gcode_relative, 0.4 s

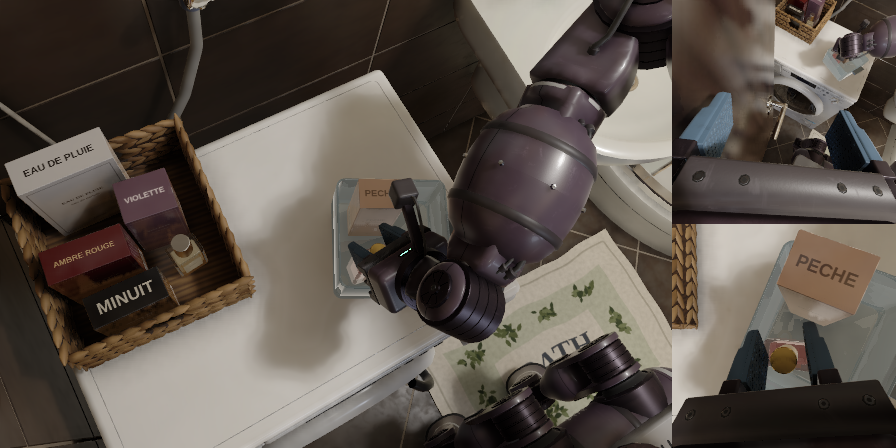R 321 -564 947, 5 -64 -77, -100 -7 -1, 37. L 369 -34 1335, 37 -75 -55, -92 -40 -7, 94. Camera 527 -451 1643, -24 -22 -94, -87 49 11

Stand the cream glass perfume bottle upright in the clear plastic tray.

T1 G91 G1 X0.0 Y-0.3 Z6.5
